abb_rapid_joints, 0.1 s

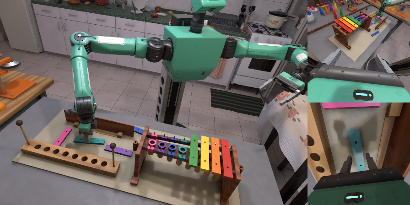R joints 73 102 -99 104 -93 65 110, 343 -654 43, 0 0 -100, -95 31 0, 44. L joints 100 64 -89 109 136 -58 -49, 544 186 358, 6 -81 -59, -100 -7 0, 110. Torso joints 615. Base. Camera 1070 -603 811, -75 29 -60, 29 95 10
T_ROB_R: MoveAbsJ [72.9,102.4,-98.5,104.1,-92.8,64.5,110.4], vmax, fine, tool0;
T_ROB_R: g_MoveTo 44.2;
T_ROB_L: MoveAbsJ [99.8,64.3,-89.0,109.3,135.6,-57.9,-49.3], vmax, fine, tool0;
T_ROB_L: g_MoveTo 110.0;
Set_torso [615.2];
Set_base [0.0,0.0,0.0];

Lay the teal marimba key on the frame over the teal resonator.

T_ROB_R: MoveAbsJ [72.0,101.3,-99.5,103.1,-93.1,62.6,110.6], vmax, fine, tool0;
Set_base [0.0,0.1,0.0];
